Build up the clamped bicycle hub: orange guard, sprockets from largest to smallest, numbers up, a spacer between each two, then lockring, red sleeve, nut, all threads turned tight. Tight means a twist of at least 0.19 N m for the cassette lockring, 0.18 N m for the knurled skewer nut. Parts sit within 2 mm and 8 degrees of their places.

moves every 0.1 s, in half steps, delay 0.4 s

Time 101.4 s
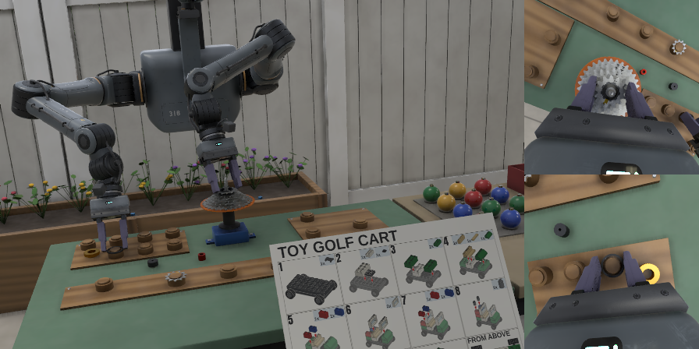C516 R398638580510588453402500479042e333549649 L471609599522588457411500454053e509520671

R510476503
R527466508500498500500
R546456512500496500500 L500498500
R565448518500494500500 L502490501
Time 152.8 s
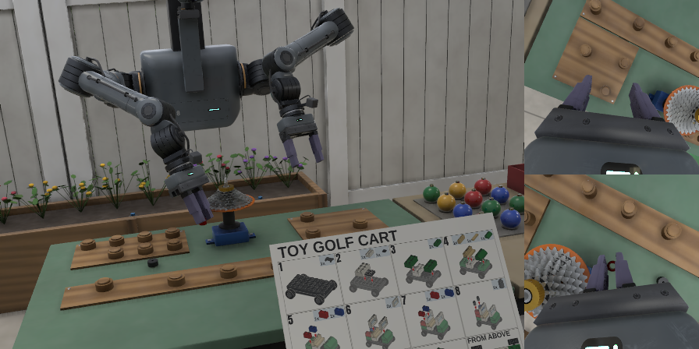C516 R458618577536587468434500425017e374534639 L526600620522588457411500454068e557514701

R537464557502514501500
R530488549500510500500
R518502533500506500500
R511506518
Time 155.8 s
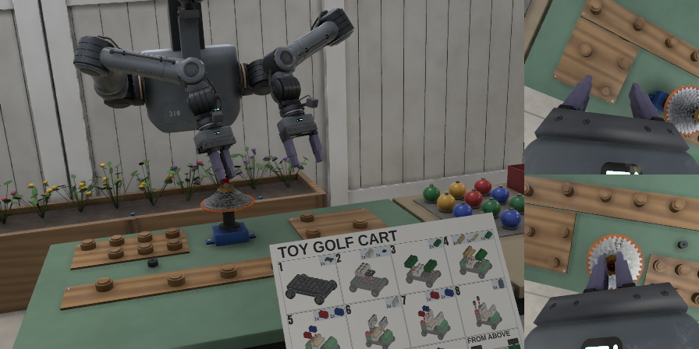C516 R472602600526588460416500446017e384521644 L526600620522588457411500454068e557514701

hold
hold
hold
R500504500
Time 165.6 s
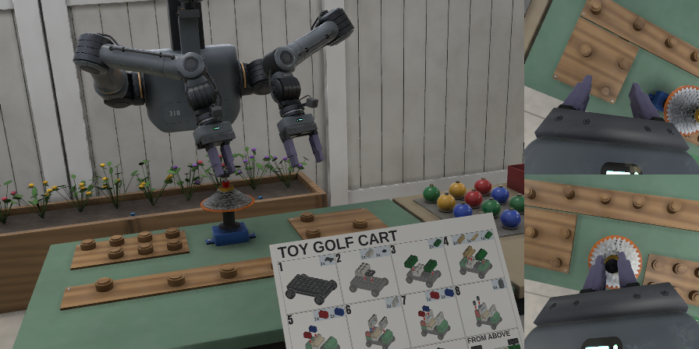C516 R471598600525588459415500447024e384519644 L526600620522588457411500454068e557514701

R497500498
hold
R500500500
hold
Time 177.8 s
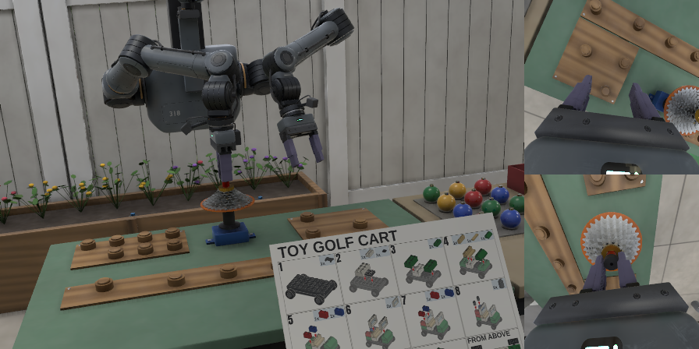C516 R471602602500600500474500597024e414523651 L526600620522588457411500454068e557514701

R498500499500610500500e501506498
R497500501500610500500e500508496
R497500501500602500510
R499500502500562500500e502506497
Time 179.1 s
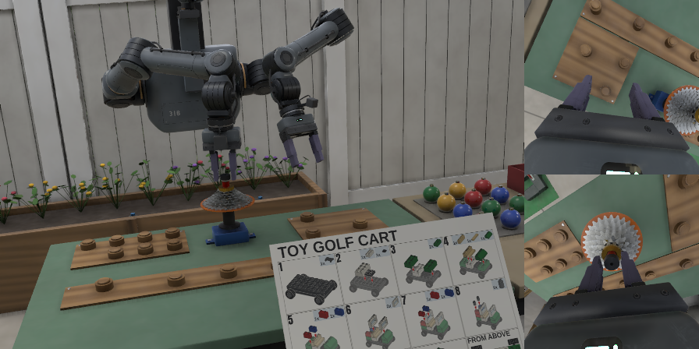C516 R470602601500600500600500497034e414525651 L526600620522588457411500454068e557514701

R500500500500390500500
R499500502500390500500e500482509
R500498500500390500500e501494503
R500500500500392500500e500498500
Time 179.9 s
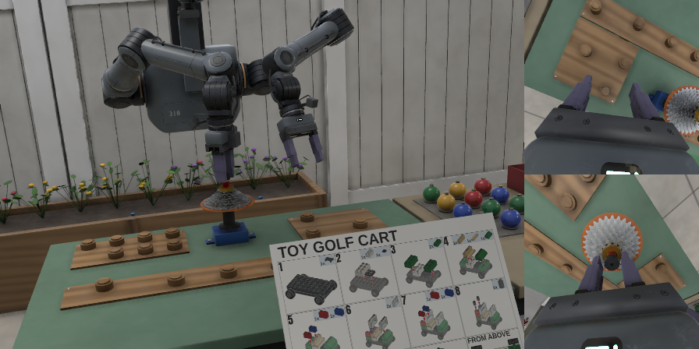C516 R470602602500600500529500596034e414519653 L526600620522587457411500454068e557514701

R500500500500390500500e498502499
R500500500500390500500e497498501
R500500500500390500500e499496502
R500500500500390500500e500500500
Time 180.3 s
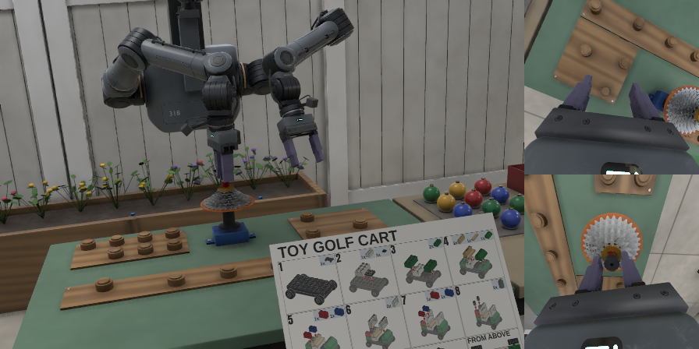C516 R470602602500600500457500591034e414519653 L526600620522587457411500454068e557514701

R500500500500390500500e498502499
R500500500500390500500e498502499
R500500500500390500500e499498502
R501500498500390500500e499498502
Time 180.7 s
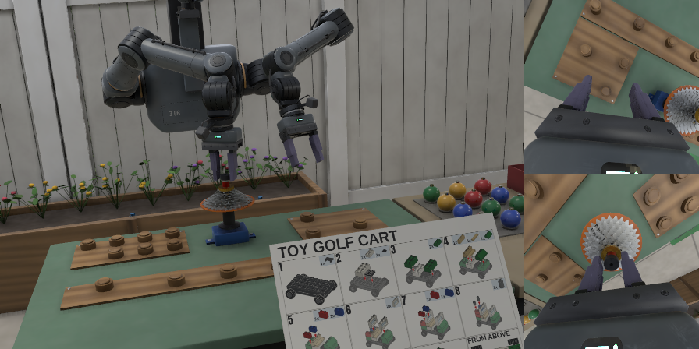C516 R470602602500600500402500518034e414518654 L526600620522588457411500454068e557514701

R500500500500390500500e500498500
R500500500500390500500e497498501
R500500500500390500500e498500499
R500500500500390500500e500500500
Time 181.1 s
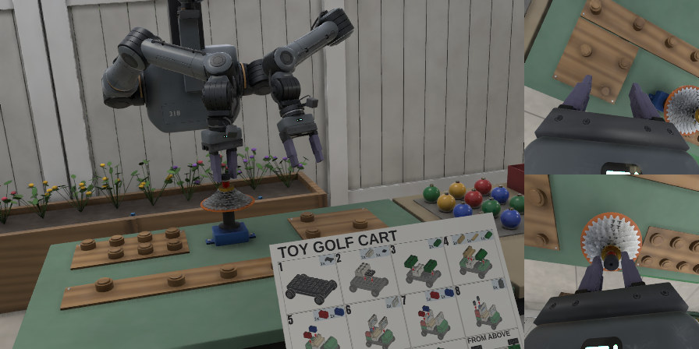C516 R470602602500600500422500438034e414519654 L526600620522588457411500454068e557514701

R500500500500390500500e500500500
R500500500500390500500e500500500
R500500500500398500465
R500500500500438500500
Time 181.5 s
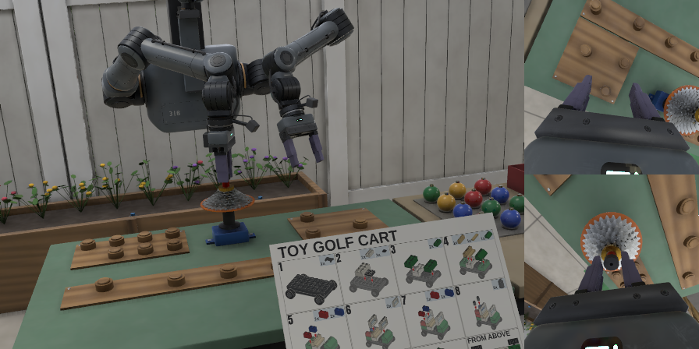C516 R470602602500600500495500400034e414518654 L526600620522588457411500454068e557514701

R500498500500480500500
R500500500
hold
hold
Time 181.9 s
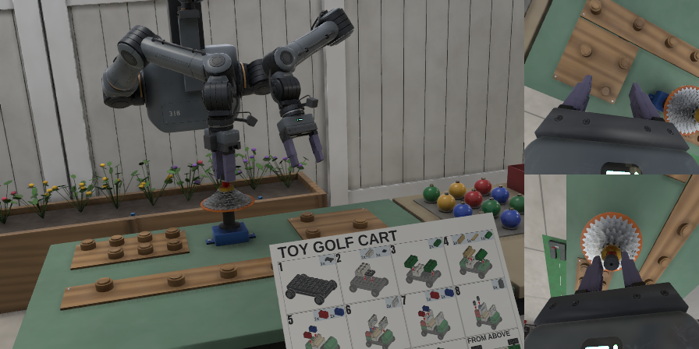C516 R470602602500600500566500425034e414517654 L526600620522587457411500454068e557514701

R500500500500508500500
R500500500500546500500
R500500500500588500500e499528486
R500500500500606500500
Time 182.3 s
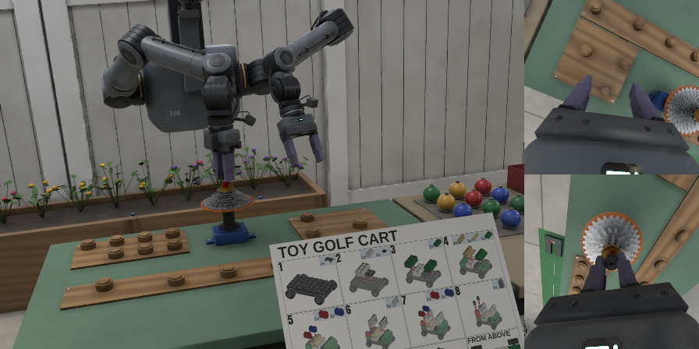C516 R470602602500600500568500427024e414517654 L526600620522588457411500454068e557514701

R500500500500610500500
R500500500501610498500e502514492
R501500498501610498500e499504497
R501500498500610500500e500500500
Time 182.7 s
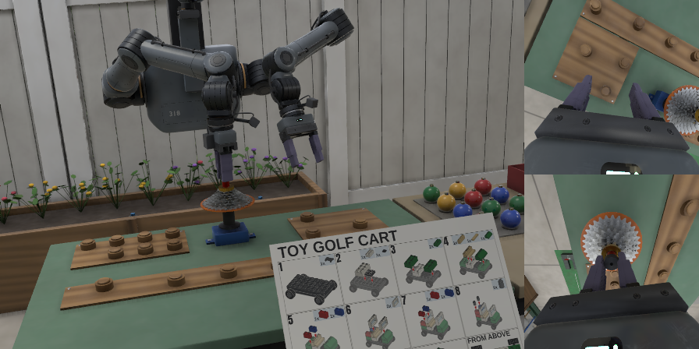C516 R470602602500600500529500404024e414520653 L526600620522588457411500454068e557514701

R501500498500610500500e500500500
R501500498500610500500e500502500
R501500498500610500500e499500502
R499500497500610500500e499498502
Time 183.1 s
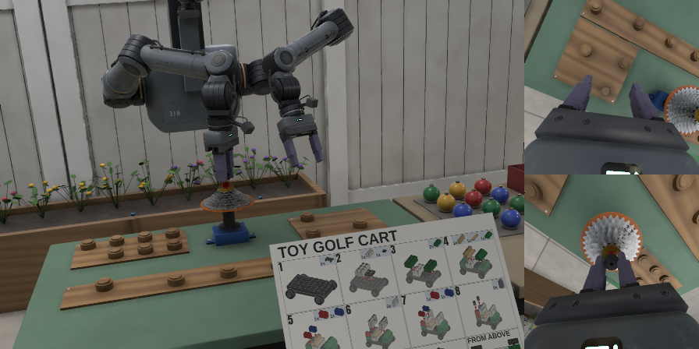C516 R470602602500600500448500415024e414523651 L526600620522588457411500454068e557514701

R499500497500610500500e500500500
R499500497500610500500e498502499
R499500497500610500500e498502499
R499500497500610500500e498502499
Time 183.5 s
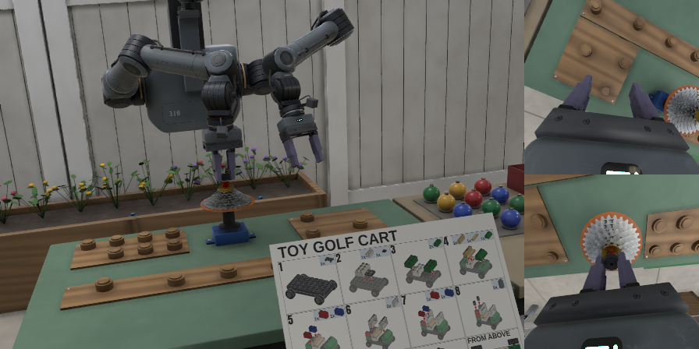C516 R470602602500600500402500483024e414523651 L526601620522588457411500454068e557514701

R499500497500610500500e500502500
R498500499500610500500e497498501
R498500499500610500500e498500499
R498500499500610500500e498500499
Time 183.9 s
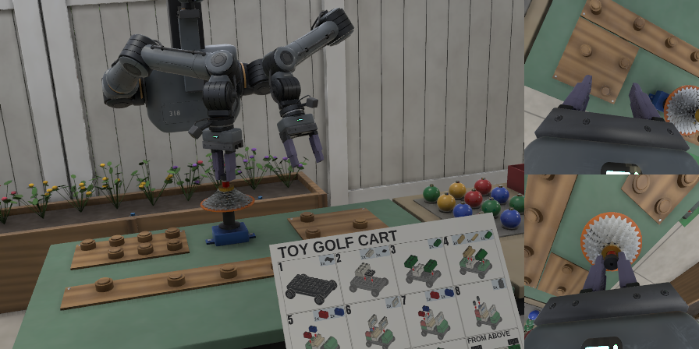C516 R470602602500600500422500562024e414523651 L526600620522588457411500454068e557514701

R498500499500612500500e498498499
R498500499499612502500e497500501
R498500499499610502500e499498502
R498500499500610500500e497496501
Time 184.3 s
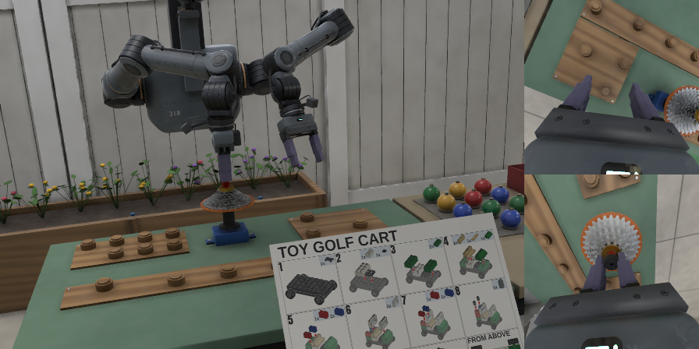C516 R470602602500600500484500599024e414523651 L526600620522588457411500454068e557514701

R498500499500610500500
R497500501500610500500e503510495
R497500501500602500510
R499500502500562500500
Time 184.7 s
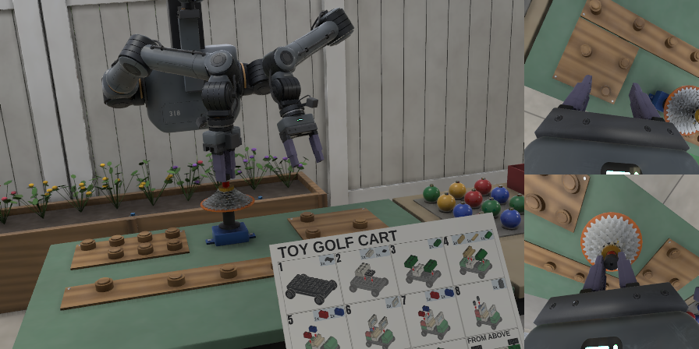C516 R470602602500600500571500570024e414523651 L526600620522588457411500454068e557514701

R500500500502522501500
hold
hold
R500500500
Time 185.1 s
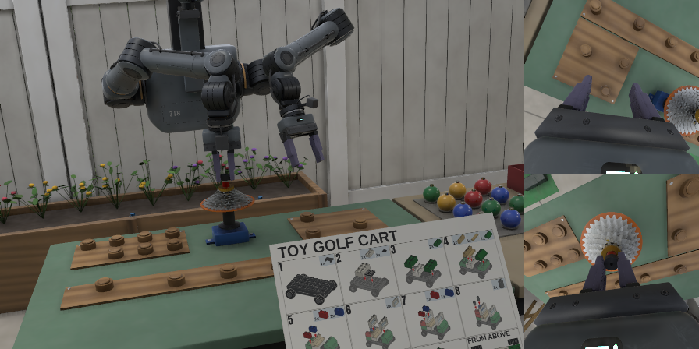C516 R470603601500600500600500501024e413525650 L526600620522588457411500454068e557514701

hold
hold
hold
hold
R500500500498452499500e498482503
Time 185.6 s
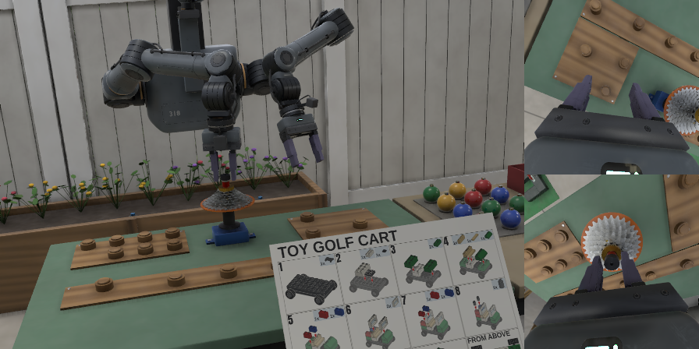C516 R470603601500600501600500496034e414526650 L526600620522588457411500454068e557514701

R500500500498406499500
R499500502500392500500
R500500500500390500500e501472514
R500500500500390500500
R500500500500390500500e500490504
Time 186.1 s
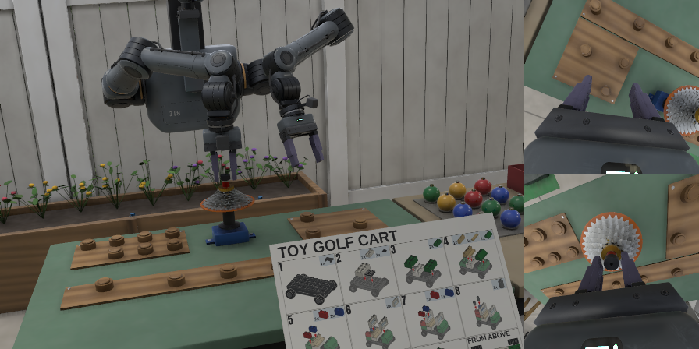C516 R470603601500600500599500511034e414525651 L526600620522588457411500454068e557514701

R500500500500390500500e501502498
R500500500500390500500e500500500
R500500500500392500500e500500500
R500500500500392500500e500500500
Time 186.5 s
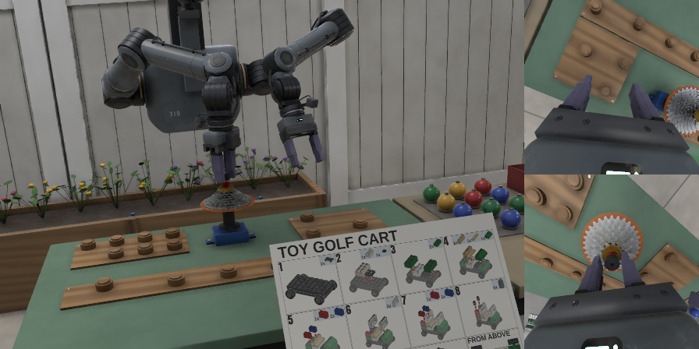C516 R470603602500600500558500582034e414519653 L526600620522588457411500454068e557514701

R500500500500390500500e498500499
R500500500500390500500e498502499
R500500500500390500500e499498502
R500500500500390500500e499498502
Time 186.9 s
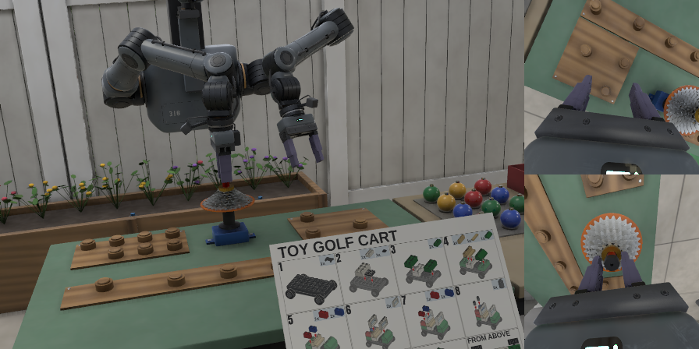C516 R470603602500600500467500595034e414519653 L526600620522588457411500454068e557514701

R500500500500390500500e497498501
R500500500500390500500e498500499
R500500500500390500500e498500499
R501500498500390500500e499498502
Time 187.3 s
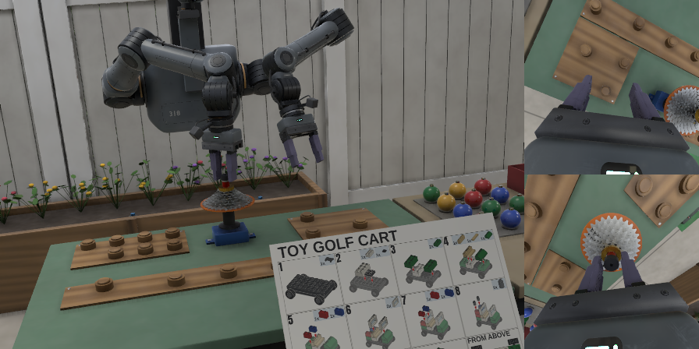C516 R470603602500600500408500538034e414519653 L526600620522588457411500454068e557514701

R500500500500390500500e499500502
R500500500500390500500e497500501
R500500500500390500500e498500499
R500498500500390500500e500498500
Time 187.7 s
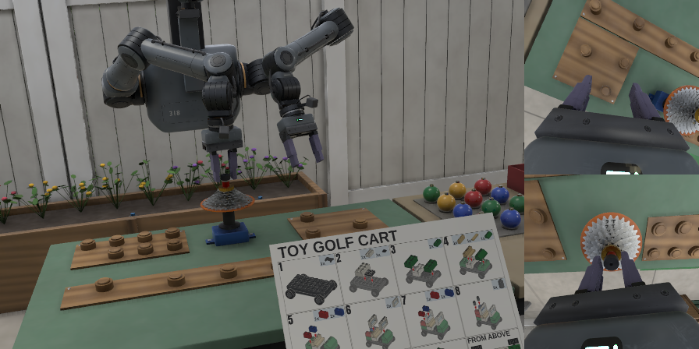C516 R470603602500600500410500456034e414519653 L526600620522588457411500454068e557514701

R500500500500390500500e500500500
R500500500500390500500e500500500
R500500500500390500500e502498501
R500500500500398500465e501496503
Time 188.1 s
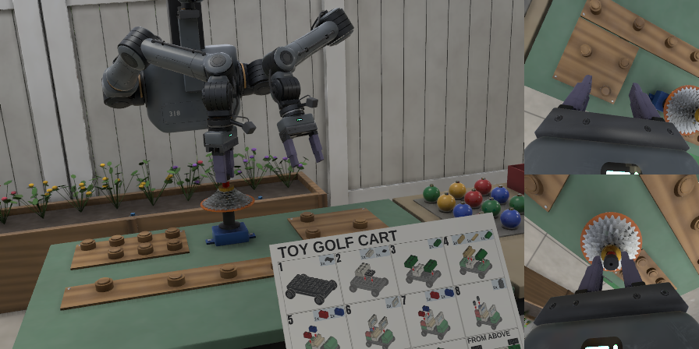C516 R470603602500600500473500404034e414518654 L526600620522587457411500454068e557514701

R500500500500436500500
R500500500
R500500500500498500500
hold
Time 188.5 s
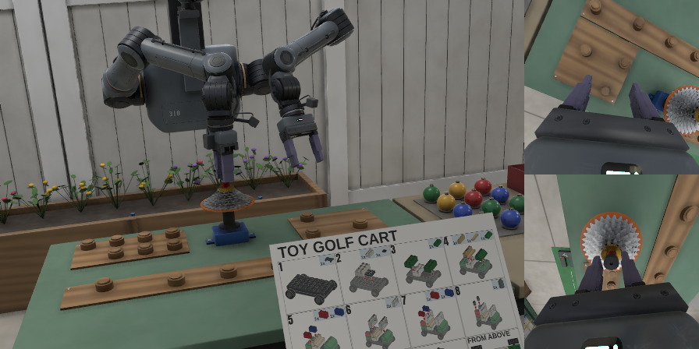C516 R470603601500600500554500416034e414518654 L526600620522588457411500454068e557514701

hold
R500500500500508500500
R500500500500546500500
R500500500500588500500
R500500500500608500500
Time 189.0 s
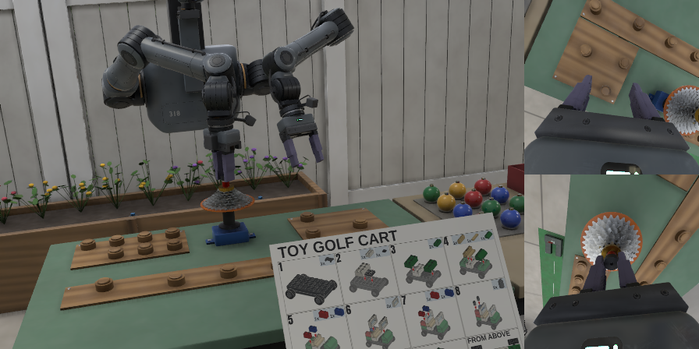C516 R470603601500600500568500427024e414517654 L526600620522587457411500454068e557514701

R500500500501610498500
R500500500501610498500e501518489
R501500498500610500500e503504499
R501500498500610500500e503500502
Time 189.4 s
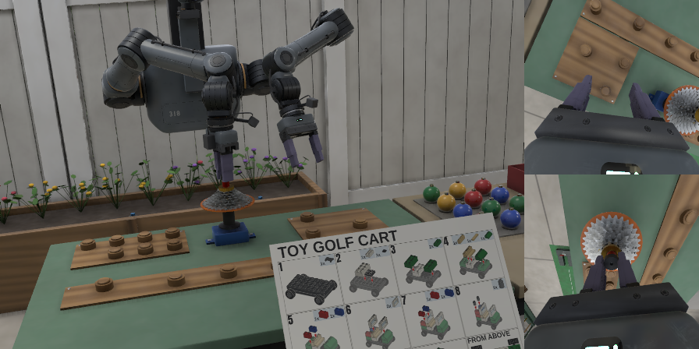C516 R470603602500600500548500412024e414520653 L526600620522588457411500454068e557514701

R501500498500608500500e502502501
R501500498500610500500e500502500
R501500498500610500500e500500500
R499500497500610500500e500500500
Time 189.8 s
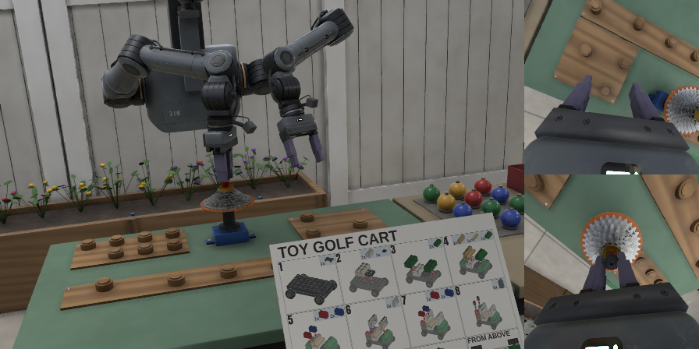C516 R470603602500600500456500410024e413523651 L526600620522588457411500454068e557514701

R499500497500610500500e500502500
R499500497500610500500e499498502
R499500497500610500500e497498501
R499500497500610500500e497500501
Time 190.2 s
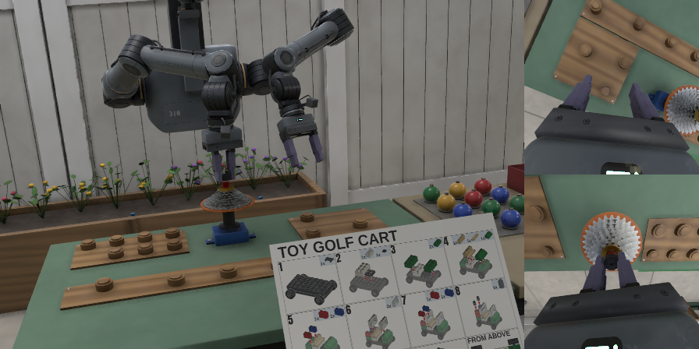C516 R470603602500600500404500473024e414523651 L526600620522588457411500454068e557514701

R499500497500610500500e496502500
R498500499500610500500e497502498
R498500499500610500500e497500498
R498500499500610500500e497496501
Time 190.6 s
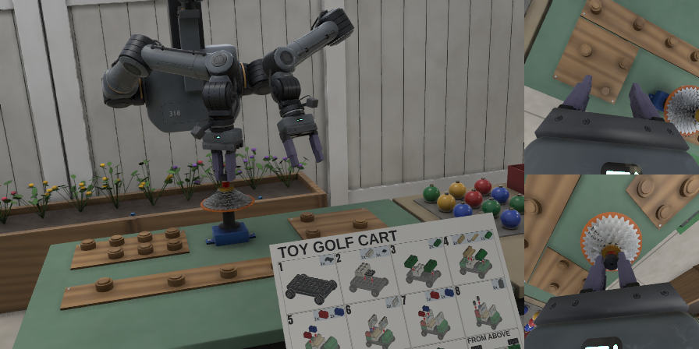C516 R470603602500600500416500554024e414523651 L526600620522588457411500454068e557514701

R498500499500610500500e497498501
R498500499500610500500e498500499
R498500499499610502500e497500501
R497500501499610502500e498500499
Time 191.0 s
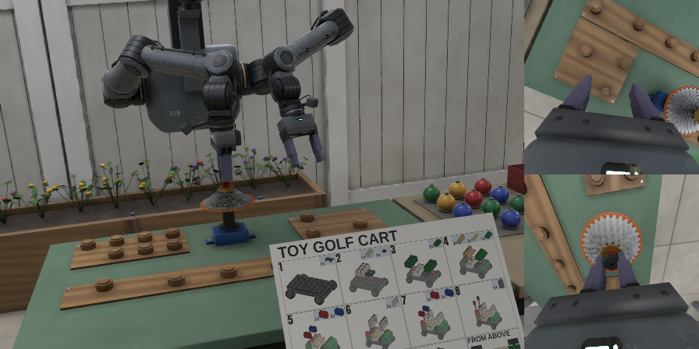C516 R471603602500600500485500599024e414524651 L526600620522587457411500454068e557514701

R497500501499610502500e499506497
R497500501500610500500e502506497
R497500501500602500510
R499500502500564500500
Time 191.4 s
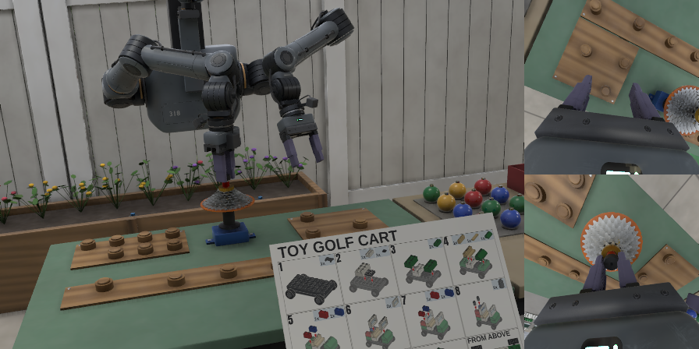C516 R471603602500600500555500583024e414523651 L526600620522588457411500454068e557514701

hold
hold
hold
R500500500
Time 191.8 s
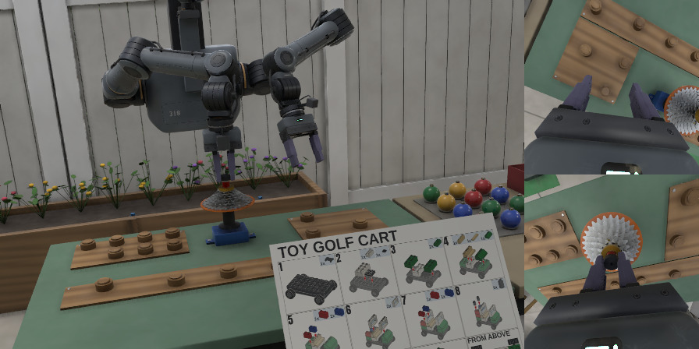C516 R470603601500600500600500506024e414525650 L526600620522588457411500454068e557514701

R501500498500500500500
hold
hold
hold
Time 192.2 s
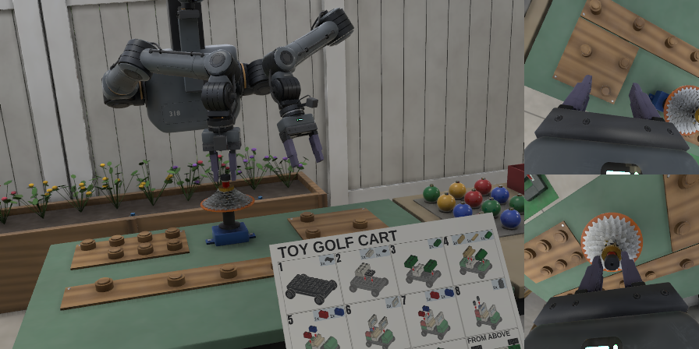C516 R470603602500600500600500496034e414526650 L526600620522588457411500454068e557514701

R500500500500452500500
R500500500500404500500e501474510
R500500500500390500500
R499500502500390500500
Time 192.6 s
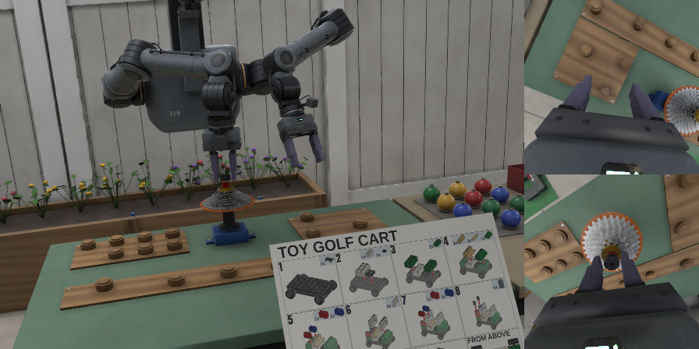C516 R470603601500600500600500496034e414526650 L526600620522588457411500454068e557514701

R500500500500390500500
R500498500500388500500e501486507
R500500500500388500500e499496502
R500500500500390500500e497500501
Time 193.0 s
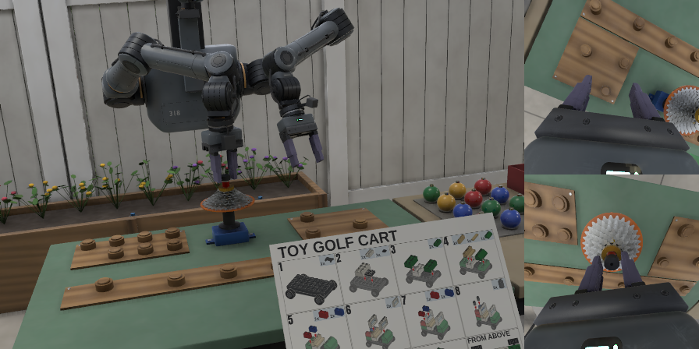C516 R470603602500600500580500560034e414522652 L526600620522588457411500454068e557514701

R500500500500390500500e498502499
R500500500500388500500e500500500
R501500498500388500500e500502500
R500500500500388500500e500500500
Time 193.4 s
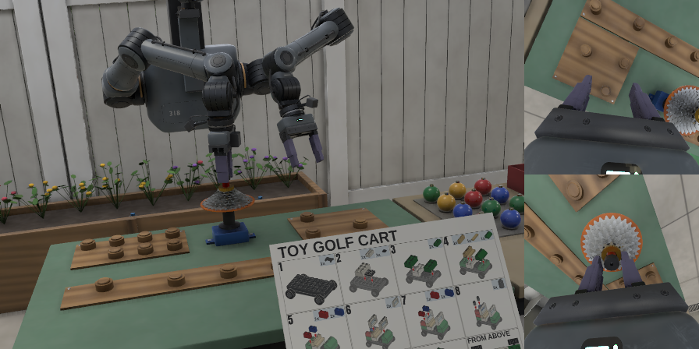C516 R470603602500600500507500600034e414519653 L526600620522588457411500454068e557514701

R500500500500388500500e497498501
R500500500500390500500e497498501
R500500500500390500500e497498501
R500500500500388500500e497498501
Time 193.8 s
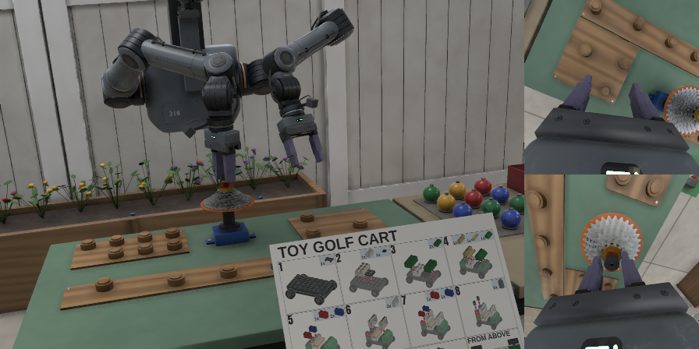C516 R470603602500600500437500578034e414519653 L526600620522588457411500454068e557514701

R500500500500388500500e497498501
R500500500500388500500e498502499
R500500500500388500500e500500500
R500500500500390500500e500500500
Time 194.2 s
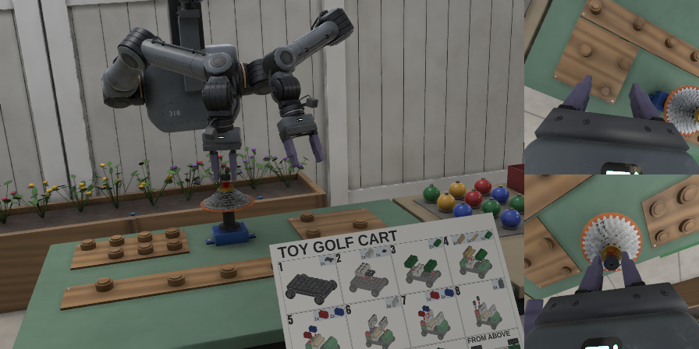C516 R470603602500600500400500493034e414519653 L526600620522588457411500454068e557514701

R500500500500390500500e500500500
R500500500500396500465e500500500
R500500500500436500500
R500500500500478500500
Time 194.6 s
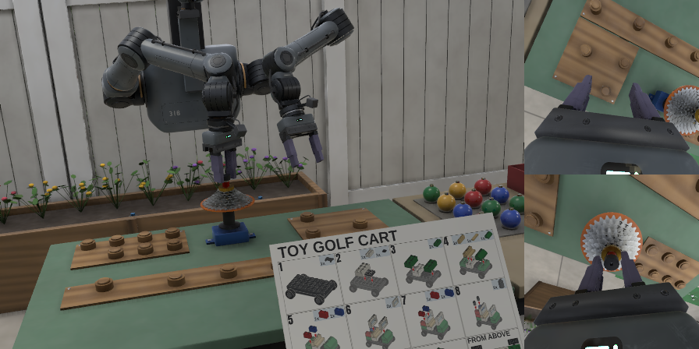C516 R470603602500600500432500427034e414519653 L526600620522588457411500454068e557514701

hold
hold
hold
hold
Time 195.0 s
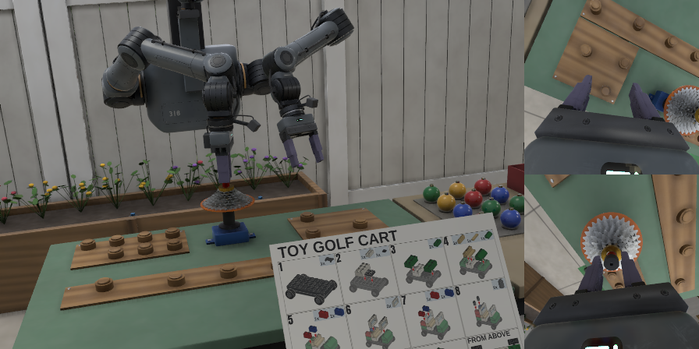C516 R470603602500600500496500400034e414518654 L526600620522588457411500454068e557514701

hold
R500500500500508500500
R500500500500550500500
R501500498500594500500
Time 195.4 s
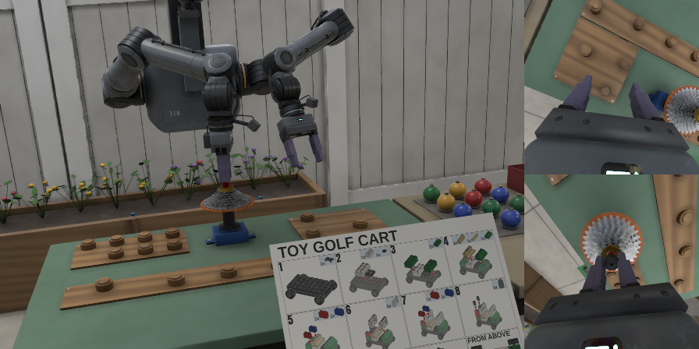C516 R470603602500600500496500400025e414518654 L526600620522588457411500454068e557514701

R501500498500612500500
R501500498500614500500e498520492
R501500498500614500500e497508496
R501500498500614500500e498504499
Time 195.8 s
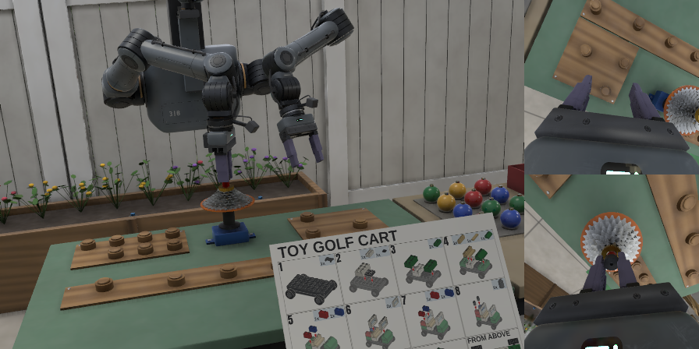C516 R470603602500600500470500405024e414519653 L526600620522588457411500454068e557514701

R499500497500616500500e500502500
R499500497500616500500e500502500
R499500497500616500500e498500499
R499500497500616500500e497498501
